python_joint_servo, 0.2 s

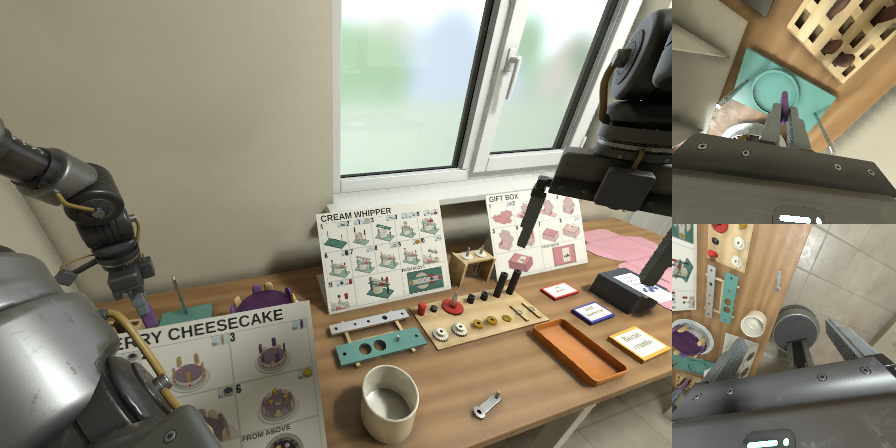R joints 151 -13 -144 73 -28 74 -170, 528 1 1167, 0 0 -100, 0 -100 0, 110. L joints 10 134 -63 114 -32 23 -99, 178 673 911, -1 0 -100, 29 96 0, 11. Torso joints 634. Base. Camera 120 59 1357, 67 57 -47, 64 -77 0
right.servo_j([2.627, -0.230, -2.511, 1.272, -0.496, 1.292, -2.967])
right.gripper.move(0.110)
left.servo_j([0.173, 2.338, -1.098, 1.996, -0.552, 0.402, -1.736])
left.gripper.move(0.011)
torso.move(0.634)
base.move(0.000, 0.000, 0.000)

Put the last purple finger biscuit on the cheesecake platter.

right.servo_j([2.626, -0.229, -2.512, 1.271, -0.496, 1.293, -2.968])
left.servo_j([0.110, 2.318, -0.908, 2.066, -0.609, 0.366, -1.477])
left.gripper.move(0.010)
